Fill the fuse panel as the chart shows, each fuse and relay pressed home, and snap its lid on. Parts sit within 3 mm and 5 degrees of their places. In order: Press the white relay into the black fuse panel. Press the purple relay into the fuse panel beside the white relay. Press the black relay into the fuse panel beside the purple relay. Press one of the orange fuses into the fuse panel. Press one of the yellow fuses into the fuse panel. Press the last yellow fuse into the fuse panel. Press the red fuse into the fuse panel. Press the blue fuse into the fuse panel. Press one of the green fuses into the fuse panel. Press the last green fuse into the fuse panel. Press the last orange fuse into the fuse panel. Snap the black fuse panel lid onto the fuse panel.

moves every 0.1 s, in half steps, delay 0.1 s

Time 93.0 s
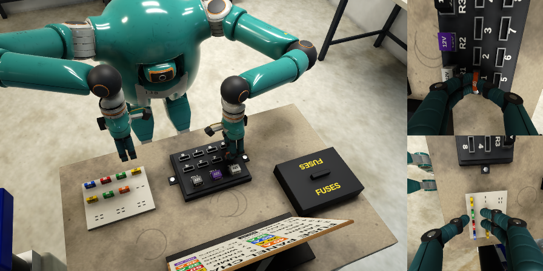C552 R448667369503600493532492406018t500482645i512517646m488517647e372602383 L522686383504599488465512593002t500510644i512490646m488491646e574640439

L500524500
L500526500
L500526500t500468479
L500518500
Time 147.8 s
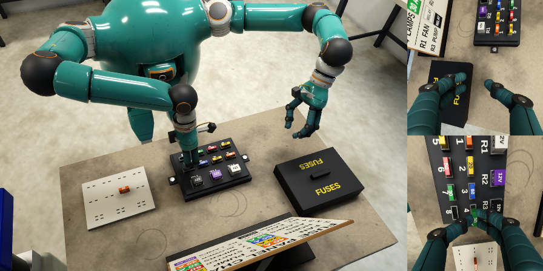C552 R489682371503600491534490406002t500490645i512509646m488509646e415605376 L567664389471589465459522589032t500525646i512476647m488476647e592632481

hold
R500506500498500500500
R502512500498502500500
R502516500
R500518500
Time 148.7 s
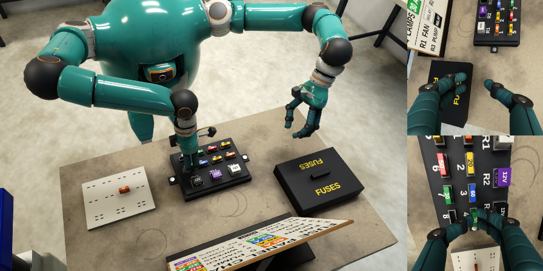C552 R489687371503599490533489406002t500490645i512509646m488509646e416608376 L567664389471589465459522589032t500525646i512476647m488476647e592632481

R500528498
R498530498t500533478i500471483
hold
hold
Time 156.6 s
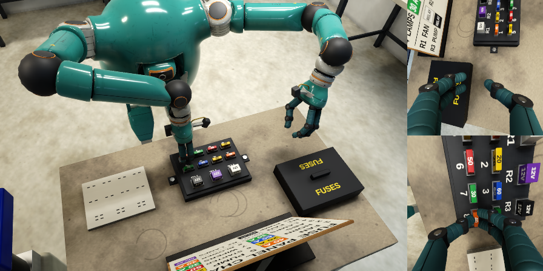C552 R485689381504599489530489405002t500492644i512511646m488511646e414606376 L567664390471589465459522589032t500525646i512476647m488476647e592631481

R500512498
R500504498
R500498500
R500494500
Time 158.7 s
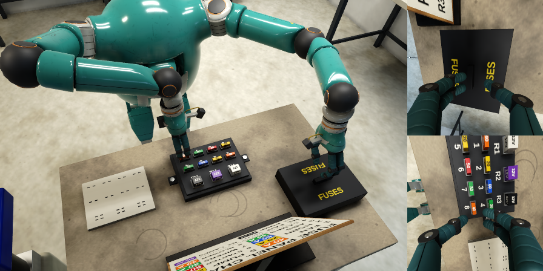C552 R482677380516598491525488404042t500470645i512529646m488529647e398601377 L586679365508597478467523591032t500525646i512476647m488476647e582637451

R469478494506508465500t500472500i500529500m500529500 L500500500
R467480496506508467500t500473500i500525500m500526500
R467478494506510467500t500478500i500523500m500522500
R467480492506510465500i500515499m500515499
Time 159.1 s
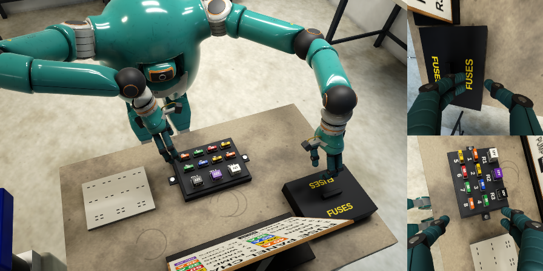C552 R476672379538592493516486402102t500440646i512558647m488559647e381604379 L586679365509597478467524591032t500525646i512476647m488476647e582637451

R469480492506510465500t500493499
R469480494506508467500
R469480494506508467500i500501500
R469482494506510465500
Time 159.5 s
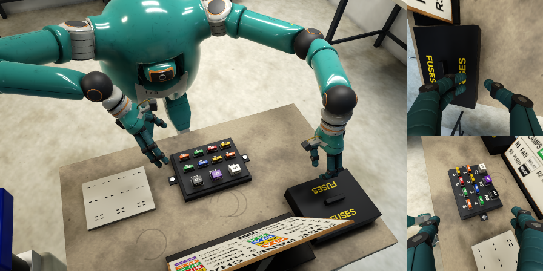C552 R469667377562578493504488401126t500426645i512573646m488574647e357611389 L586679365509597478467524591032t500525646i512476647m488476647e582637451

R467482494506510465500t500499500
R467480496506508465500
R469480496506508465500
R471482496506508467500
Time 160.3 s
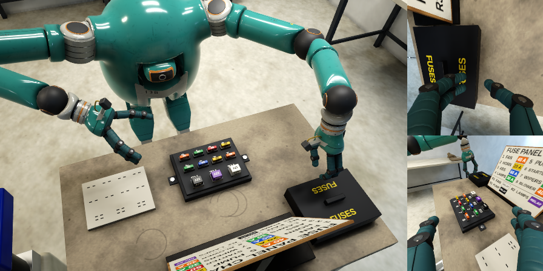C552 R457658375590541487487498401126t500425645i512574647m488574647e336616409 L586679365509597478467524591032t500525646i512476647m488476647e582637451

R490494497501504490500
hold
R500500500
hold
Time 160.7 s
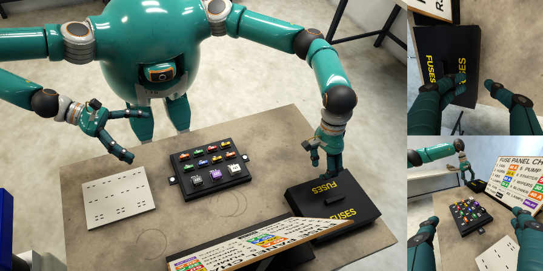C552 R455657374592535485484500401126t500425645i512574647m488574647e335616411 L586679365509597478467524591032t500525646i512476647m488476647e582637451

hold
hold
L509498477
L518496453500498500500
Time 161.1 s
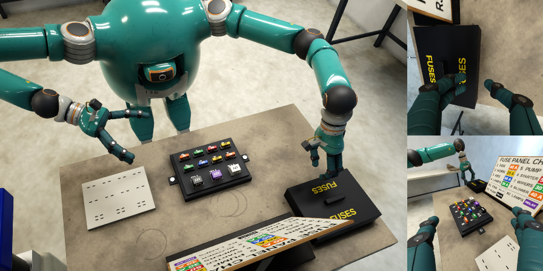C552 R455657374592535485484500401126t500425645i512574647m488574647e335616411 L586679365509597478467524591032t500525646i512476647m488476647e582637451

L522496439
L524496432500498500500
L519496445
L510498464500500500500
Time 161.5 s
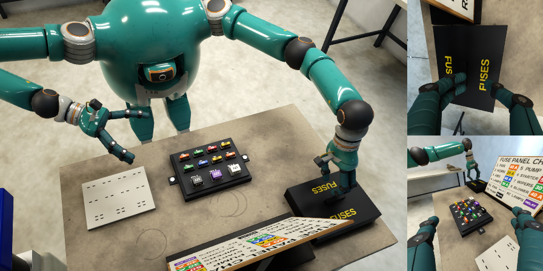C552 R455657374592535485484500401126t500425645i512574647m488574647e335616411 L592678350508597478465523591032t500525646i512476647m488476647e568634434

L505500477e464470468
L506498487e478468485
hold
hold
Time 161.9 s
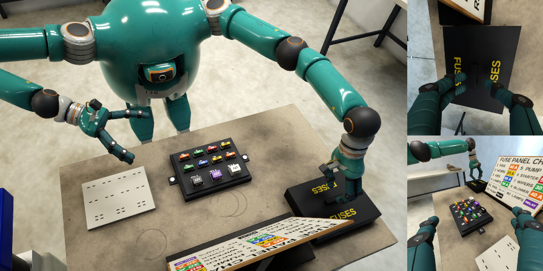C552 R455657374592535485484500401126t500425645i512574647m488574647e335616411 L593677347508597478465523591032t500525646i512476647m488476647e563630429

L505506495494500497500
L509512491487498496500
L507518493487498496500
L505520495492500497500t500495500i500504500m500505500
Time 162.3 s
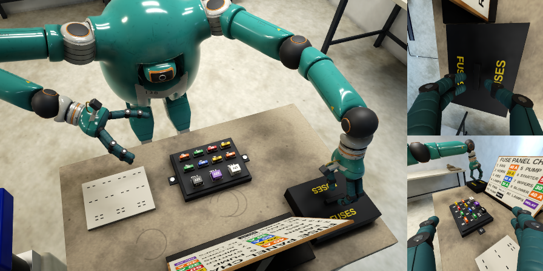C552 R455657374592535485484500401126t500425645i512574647m488574647e335616411 L594679346511596473465529589032t500525646i512476647m488476647e566630432

L502524498t500494500i500505500m500506500
L500526500t500494500i500505500
L500516500t500494500i500505500m500506500
L500506500t500494500i500505500m500506500
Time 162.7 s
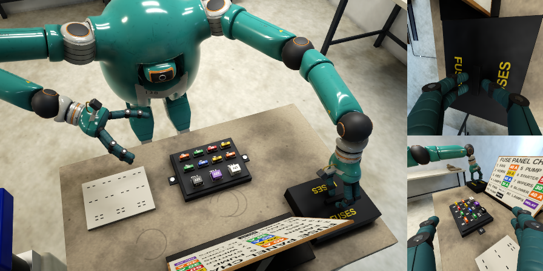C552 R455657374592535485484500401126t500425645i512574647m488574647e335616411 L595684346512595471466532588020t500518646i512481647m488482647e569633435

Lt500494500i500505500m500506500
Lt500494500i500505500m500506500
Lt500499500i500505500m500501500
Lt500492497i500506498m500508497
Lt500478488i500517492m500519491
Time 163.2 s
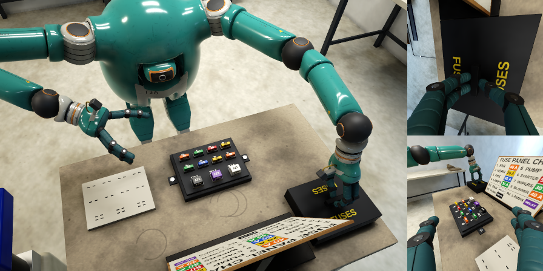C552 R455657374592535485484500401126t500425645i512574647m488574647e335616411 L595684346512595471466532588012t500514646i512486647m488486648e569633434

Lt500466478i500526486m500528485
Lt500464476i500528485m500530484
Li500528485m500530484
hold
L500494500
L499472504t500466478
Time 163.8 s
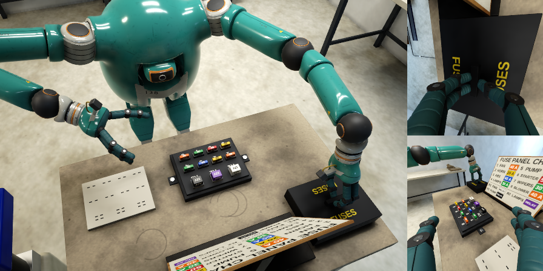C552 R455657374592535485484500401126t500425645i512574647m488574647e335616411 L595684346511595471466531589008t500512645i512487646m488487647e569633434

L496450513
L488448536498500500500
L480458561
L474468582
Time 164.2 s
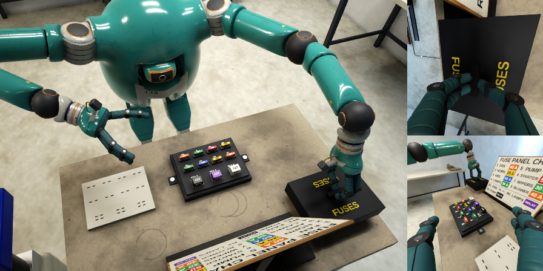C552 R455657374593535485484500401126t500425645i512574647m488574647e335616411 L593675351511595470466532588008t500512645i512487646m488487647e576628444

L468472593500500500500
L460476598
L450478597
L436480583
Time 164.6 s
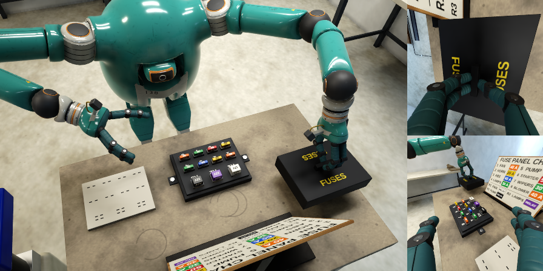C552 R455657374593535485484500401126t500425645i512574647m488574647e335616411 L584670371512595470466532588008t500512645i512487646m488487647e587623464

L420484565
L405488543e499482510
L397492517502502500500e489486479
L391496500e484492452
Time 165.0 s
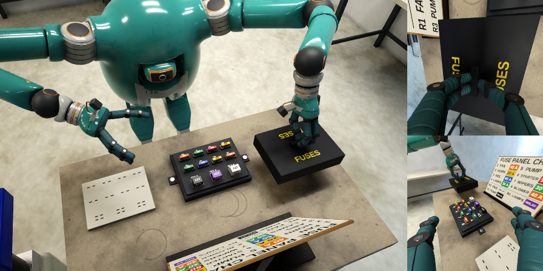C552 R455657374593535485484500401126t500425645i512574647m488574647e335616411 L569667383511595470466532588008t500512645i512487646m488487647e588621469

L388500490e476496439
L390498488502500502500
R500498500500500498500 L392498488
L394500488500502502500
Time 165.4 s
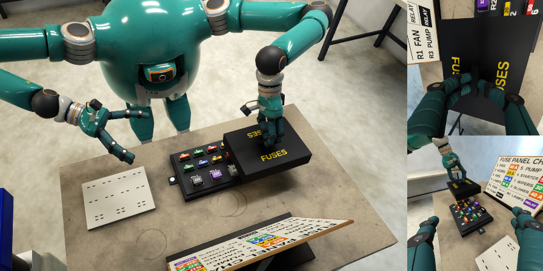C552 R455657374593535485484500401126t500425645i512574647m488574647e335616411 L541666382511595472466530589008t500512645i512487646m488487647e581619453

L392498488500502502500
L390498488502502502500
L392500488e436488430
L406506490
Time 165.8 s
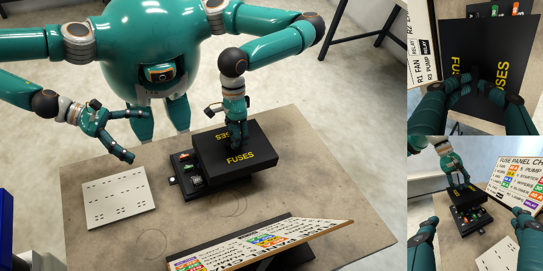C552 R455657374593534485484500401126t500425645i512574647m488574647e335617411 L517667379510596473467529590008t500512645i512487646m488487647e568618437

L433512495
L461514497
L488508498
L498502500500502502500
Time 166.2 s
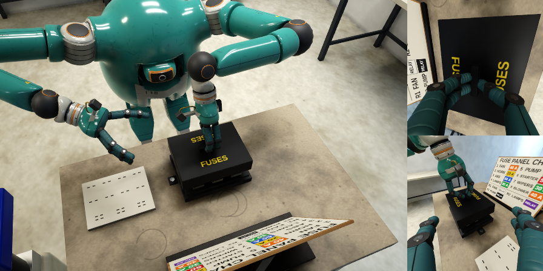C552 R455657374593534485484500401126t500425645i512574647m488574647e335617411 L505669377510596473467529590008t500512645i512487646m488487647e562618431

hold
hold
hold
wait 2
L508508497502496500500
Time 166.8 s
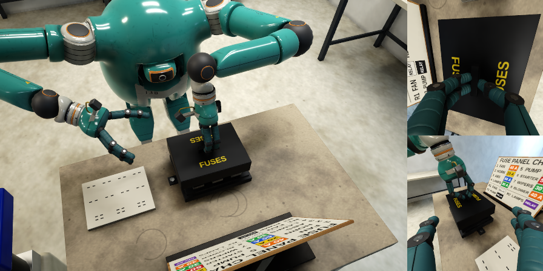C552 R455657374593534485484500401126t500425645i512574647m488574647e335617411 L505669378509596473468529590008t500512645i512487646m488487647e563619432

L514518496506494499500
L510528497
L502532500
L500528502
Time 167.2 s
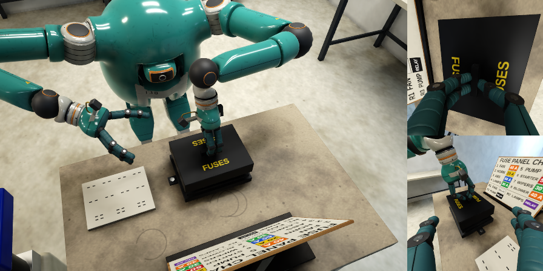C552 R455657374593534485484500401126t500425645i512574647m488574647e335617411 L507674377510596476465526590008t500512645i512487646m488487647e563622431

L500522502
L500518500
L500516500
L500516500t500467478i500528484
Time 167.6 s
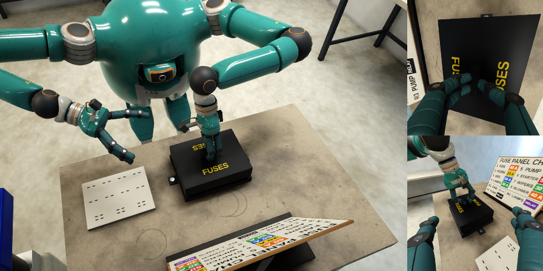C552 R455657374593534485484500401126t500425645i512574647m488574647e335617411 L507679377510596476466526590008t500512645i512487646m488487647e563624431

L500516500
L498514500
hold
hold
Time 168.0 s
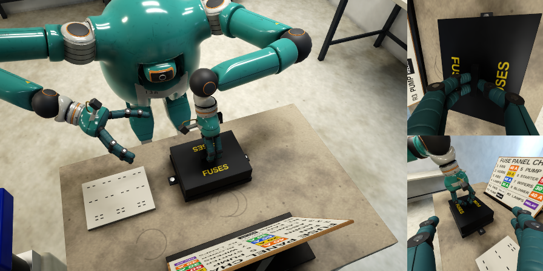C552 R455657375593534485484500401126t500425645i512574647m488574647e335617411 L507680377510596475465527590007t500511644i512487646m488487646e563624431

hold
L500518500
L500522500
L500526500t500467478i500528486
L500530500
L498530498
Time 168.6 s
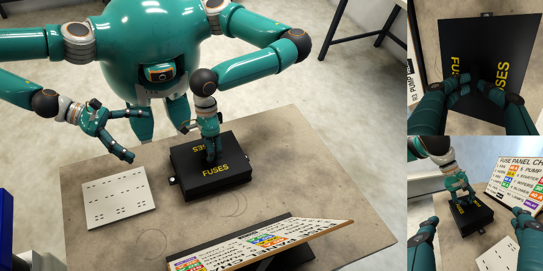C552 R455657375593534485484500401126t500425645i512574647m488574647e335617411 L507680377510596474465528590007t500511644i512486646m488486646e564625431

L498528498
L498524498
L498518498
L498512498
L498504498
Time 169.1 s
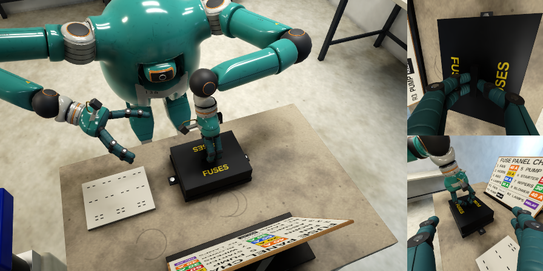C552 R455657375593534485484500401126t500425645i512574647m488574647e335617411 L507680377510596475465527590007t500511644i512486646m488486646e564625431

L498498498
L498494498
L498492498
hold
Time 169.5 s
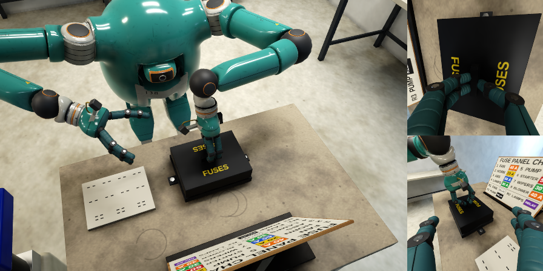C552 R455657374593534485484500401126t500425645i512574647m488574647e335617411 L507680377510596476466526590008t500511644i512486646m488487646e563625431

hold
L498498500t500481490i500515494m500516493
Lt500499500i500501500m500500501
Lt500501500i500499500m500499500
Lt500502500i500497500m500497500
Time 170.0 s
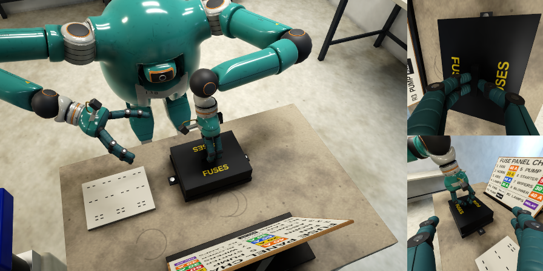C552 R455657374593534485484500401126t500425645i512574647m488574647e335617411 L507680377510596476465527590010t500513645i512485646m488486647e563624431

Lt500503499i500497499m500497499
L500494500t500498499i500501499m500501499
L502474500t500507500i500493500m500493500
L506454501t500517501i500484501m500485500
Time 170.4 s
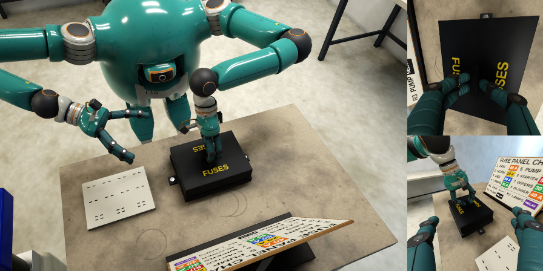C552 R455657374593534485484500401126t500425645i512574647m488574647e335617411 L507678377510596476466526590014t500515644i512483646m488484647e563623431

L517450506491500507500t500523501i500479501m500479500
L528456513482500516500t500518501
L538468515479500521500e566494572
L542476517477500523500
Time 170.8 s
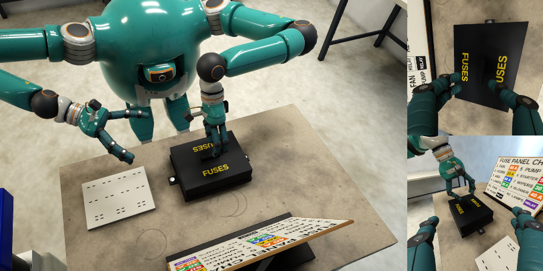C552 R455657374593534485484500401126t500425645i512574647m488574647e335616411 L511668379503594467463532587055t500536646i512464647m488464647e573620441

L542480517475500525500
L542484517475500525500
L542480517475500525500
L543480519475500525500
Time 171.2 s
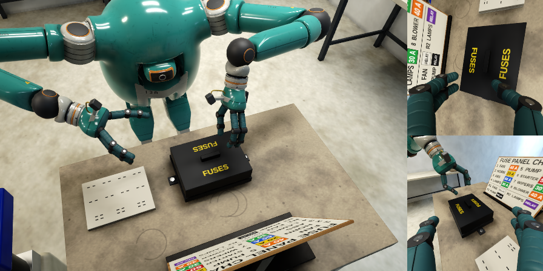C552 R455657374593534485484500401126t500425645i512574647m488574647e335616411 L520663382486585449456541580059t500538646i512462647m488462647e586623462

L542482517477500523500
L540484515479500521500
L530488512482500518500
L519492508487500512500
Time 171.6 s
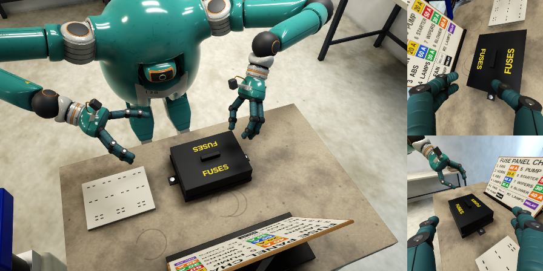C552 R455657374593534485484500401126t500425645i512574647m488574647e335616411 L529658385473571435449546572059t500538646i512462647m488462647e591623482

L510496503493500507500
hold
L500500500
hold
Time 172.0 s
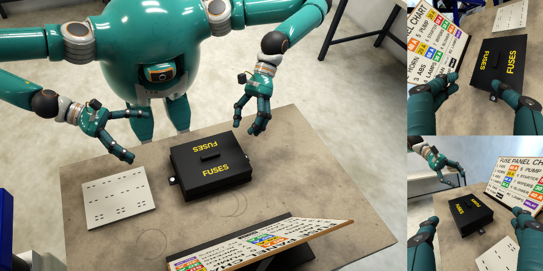C552 R455657374593534485484500401126t500425645i512574647m488574647e335616411 L530657386470567432447547570059t500538646i512462647m488462647e591623486

hold
hold
hold
hold
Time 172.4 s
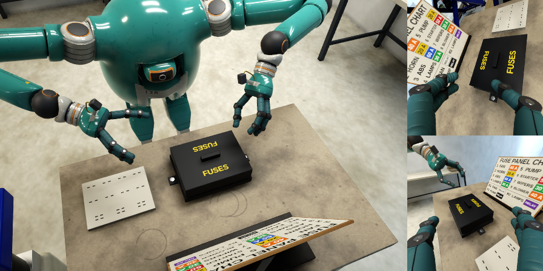C552 R455657374593534485484500401126t500425645i512574647m488574647e335616411 L530657386470567432447547570059t500538646i512462647m488462647e591623486

hold
hold
hold
hold
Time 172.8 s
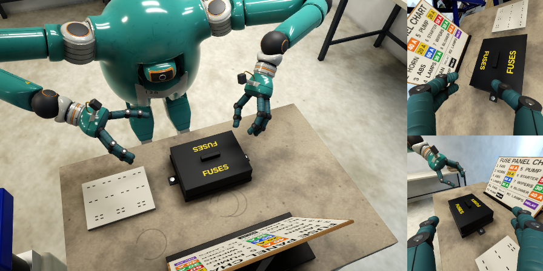C552 R455657374593534485484500401126t500425645i512574647m488574647e335616411 L530657386470567432447547570059t500538646i512462647m488462647e591623486

done
